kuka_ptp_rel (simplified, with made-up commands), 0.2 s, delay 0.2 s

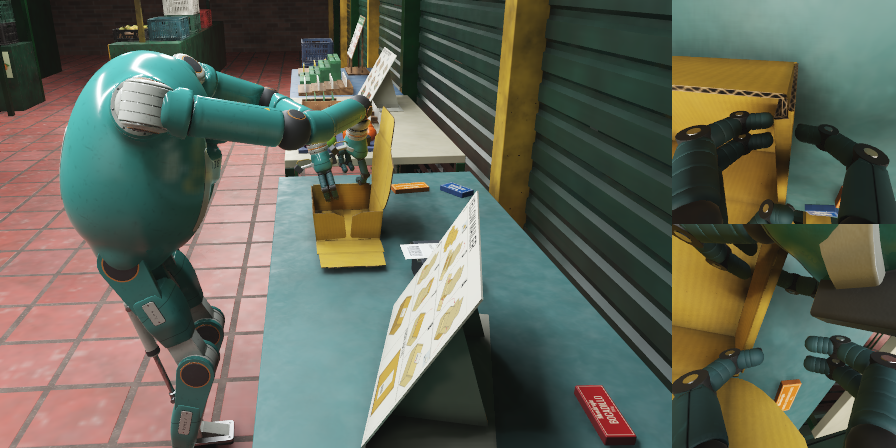R joints 90 5 -57 48 78 -76 -60, 520 174 873, -3 35 -94, -43 84 33, 39, tips 0 -29 130, 12 28 130, -12 27 130. L joints 62 54 -59 115 57 -77 -21, 456 135 816, 25 -15 -96, 5 99 -14, 21, tips 0 20 129, 12 -18 130, -12 -18 130. Torso joints 463. Base. Camera 348 -1523 1410, 6 92 -37, 100 -7 -1

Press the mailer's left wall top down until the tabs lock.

R: GRIP(52.0)
L: PTP_REL {A1 0.04, A2 -0.10, A3 0.00, A4 -0.38, A5 0.05, A6 0.12, A7 -0.26}
L: GRIP(20.5)
